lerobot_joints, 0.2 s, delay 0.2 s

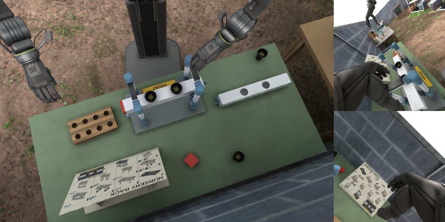R joints 99 74 -88 112 77 -50 25, 552 -279 479, 24 9 -97, 91 33 26, 52, tips 13 7 105, 18 71 105, 3 71 106, -11 72 102, -23 74 92. L joints 90 79 -92 124 104 -53 -24, 418 225 374, 1 -2 -100, -44 90 -2, 77, tips 13 6 104, 18 -84 105, 3 -84 105, -10 -82 103, -23 -82 89. Torso joints 858. Base. Camera 827 71 1215, -25 1 -97, 5 100 0
{"right_j1.pos": 99.0, "right_j2.pos": 73.9, "right_j3.pos": -87.9, "right_j4.pos": 112.5, "right_j5.pos": 76.8, "right_j6.pos": -49.9, "right_j7.pos": 24.9, "right_grip.pos": 64, "right_thumb_x.pos": 12.8, "right_thumb_y.pos": 6.9, "right_thumb_z.pos": 104.5, "right_index_x.pos": 18.2, "right_index_y.pos": 71.4, "right_index_z.pos": 105.1, "right_middle_x.pos": 2.8, "right_middle_y.pos": 71.3, "right_middle_z.pos": 105.6, "right_ring_x.pos": -11.0, "right_ring_y.pos": 72.3, "right_ring_z.pos": 101.8, "right_little_x.pos": -23.2, "right_little_y.pos": 74.0, "right_little_z.pos": 91.9, "left_j1.pos": 90.5, "left_j2.pos": 79.3, "left_j3.pos": -92.3, "left_j4.pos": 124.1, "left_j5.pos": 104.0, "left_j6.pos": -52.6, "left_j7.pos": -24.5, "left_grip.pos": 96, "left_thumb_x.pos": 12.6, "left_thumb_y.pos": 5.8, "left_thumb_z.pos": 104.2, "left_index_x.pos": 17.8, "left_index_y.pos": -84.1, "left_index_z.pos": 105.4, "left_middle_x.pos": 2.9, "left_middle_y.pos": -83.7, "left_middle_z.pos": 105.3, "left_ring_x.pos": -10.5, "left_ring_y.pos": -82.3, "left_ring_z.pos": 102.6, "left_little_x.pos": -23.2, "left_little_y.pos": -81.5, "left_little_z.pos": 89.1, "t1.pos": 858.3, "forward.pos": 0.0, "left.pos": 0.0, "turn_left.pos": 0.0}

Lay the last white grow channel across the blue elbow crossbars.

{"right_j1.pos": 99.0, "right_j2.pos": 73.9, "right_j3.pos": -87.9, "right_j4.pos": 112.4, "right_j5.pos": 76.8, "right_j6.pos": -49.9, "right_j7.pos": 24.9, "right_grip.pos": 64, "right_thumb_x.pos": 12.8, "right_thumb_y.pos": 7.0, "right_thumb_z.pos": 104.5, "right_index_x.pos": 18.1, "right_index_y.pos": 71.6, "right_index_z.pos": 105.1, "right_middle_x.pos": 2.9, "right_middle_y.pos": 70.9, "right_middle_z.pos": 105.6, "right_ring_x.pos": -11.0, "right_ring_y.pos": 72.3, "right_ring_z.pos": 101.7, "right_little_x.pos": -23.3, "right_little_y.pos": 73.9, "right_little_z.pos": 91.9, "left_j1.pos": 90.2, "left_j2.pos": 95.9, "left_j3.pos": -91.6, "left_j4.pos": 134.0, "left_j5.pos": 94.1, "left_j6.pos": -51.1, "left_j7.pos": -7.6, "left_grip.pos": 100, "left_thumb_x.pos": 12.6, "left_thumb_y.pos": 9.2, "left_thumb_z.pos": 103.8, "left_index_x.pos": 18.1, "left_index_y.pos": -87.0, "left_index_z.pos": 105.0, "left_middle_x.pos": 2.9, "left_middle_y.pos": -87.9, "left_middle_z.pos": 104.9, "left_ring_x.pos": -10.5, "left_ring_y.pos": -88.8, "left_ring_z.pos": 101.8, "left_little_x.pos": -23.7, "left_little_y.pos": -85.8, "left_little_z.pos": 86.8, "t1.pos": 858.3, "forward.pos": 0.1, "left.pos": 0.2, "turn_left.pos": 0.0}
